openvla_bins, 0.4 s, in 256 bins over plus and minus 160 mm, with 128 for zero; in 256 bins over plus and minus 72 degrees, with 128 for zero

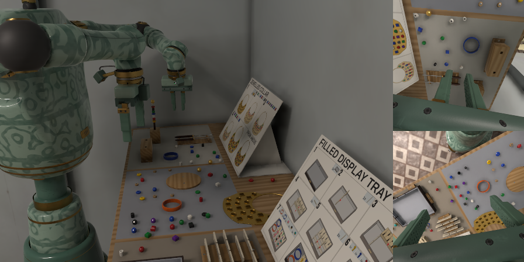R -158 -6 979, 4 95 32, 13 -33 94, 110. L -68 -92 1465, 4 88 48, -100 1 5, 23. Base. Camera 591, -4 -95 -32

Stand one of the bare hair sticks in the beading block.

128 128 128 128 128 128 255 133 138 176 131 77 112 53 128 128 128
